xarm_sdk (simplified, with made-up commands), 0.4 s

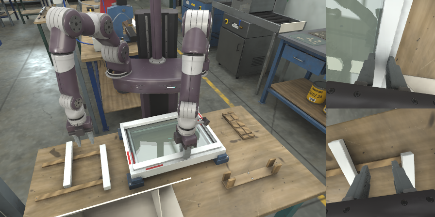R 353 -314 77, 0 0 -100, -28 96 0, 44. L 426 119 87, 1 0 -100, 95 31 1, 25. Base. Camera 975 41 741, -79 -1 -61, 0 100 -1
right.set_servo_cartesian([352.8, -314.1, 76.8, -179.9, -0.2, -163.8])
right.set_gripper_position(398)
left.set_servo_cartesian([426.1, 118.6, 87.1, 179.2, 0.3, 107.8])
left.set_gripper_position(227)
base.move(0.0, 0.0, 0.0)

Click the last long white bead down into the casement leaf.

right.set_servo_cartesian([352.2, -313.9, 76.9, -179.9, -0.2, -163.8])
left.set_servo_cartesian([425.7, 119.5, 90.7, 179.2, 0.2, 107.8])
left.set_gripper_position(454)
base.move(-0.1, -0.2, 0.0)
